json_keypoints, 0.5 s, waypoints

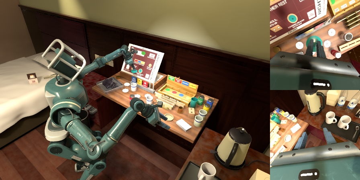R 592 -433 559, 75 -14 -64, -18 -98 1, 56. L 575 299 510, 42 0 -91, 0 -100 -1, 12. Base. Camera 281 -1044 1239, 18 80 -57, 98 -22 0
{"right": {"points": [501.9, -416.5, 635.5, 599.2, -395.9, 558.3, 585.8, -470.4, 558.7]}, "left": {"points": [525.2, 298.4, 618.8, 575.2, 282.8, 509.7, 575.3, 315.2, 509.9]}, "base": [0.0, 0.0, 0.000]}

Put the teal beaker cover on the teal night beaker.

{"right": {"points": [502.1, -416.1, 635.7, 599.3, -395.5, 558.4, 585.9, -470.1, 558.9]}, "left": {"points": [525.2, 298.9, 618.8, 575.3, 289.2, 509.7, 575.3, 309.5, 509.8]}, "base": [11.7, -9.2, -0.020]}
